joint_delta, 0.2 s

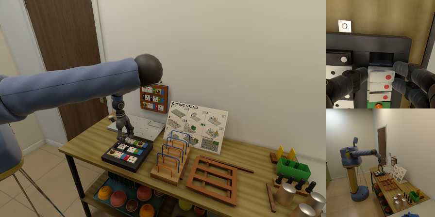R joints 101 31 -121 114 -69 -6 152, 678 -171 57, 6 -10 -99, 95 31 3, 38, tips 0 -30 176, 15 30 177, -15 30 177. Torso joints 784. Base. Camera 168 -915 738, 69 57 -45, 65 -76 2

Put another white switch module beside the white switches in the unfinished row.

R500502500501502498500485t500521493i500485496m500483496 B500500500
